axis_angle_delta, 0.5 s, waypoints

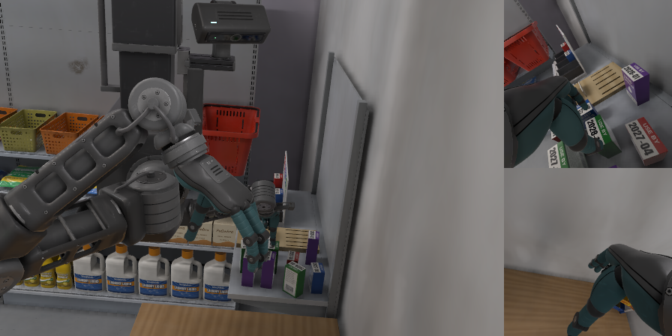R 174 -491 564, 1 0 -100, 87 -50 1, 96, tips 15 -12 123, 21 106 124, 4 106 125, -13 107 122. L 361 300 123, 13 -2 -99, -15 -99 0, 39, tips 15 -9 125, 15 -84 125, 6 -43 74, -10 -40 66. Base. Camera 152 -1132 953, 8 92 -38, 100 -6 7

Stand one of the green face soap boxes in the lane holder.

right position: 0.0 0.1 0.0; rotation: 0.97 -0.12 0.19 0.1
left position: -0.1 -0.7 -0.6; rotation: -0.84 0.45 -0.31 0.2; gripper: 4.0; thumb: 0.0 0.0 0.0; index: 0.0 0.0 0.0; middle: 0.0 0.0 0.0; ring: 0.0 0.0 0.0
base: 0.0 0.0 0.0
